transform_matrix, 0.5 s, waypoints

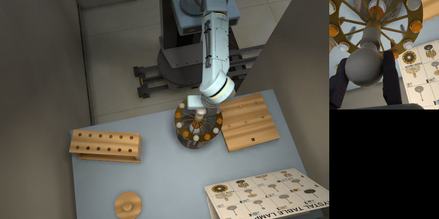R 709 -141 1081, 0 0 -100, 19 98 0, 43. Base. Camera 996 -347 1947, -35 6 -94, 21 98 -2
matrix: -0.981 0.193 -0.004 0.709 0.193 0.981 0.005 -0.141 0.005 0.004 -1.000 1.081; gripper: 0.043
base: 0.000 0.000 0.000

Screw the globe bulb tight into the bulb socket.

matrix: -0.257 0.966 -0.006 0.725 0.966 0.257 -0.002 -0.156 -0.001 -0.006 -1.000 1.080; gripper: 0.039
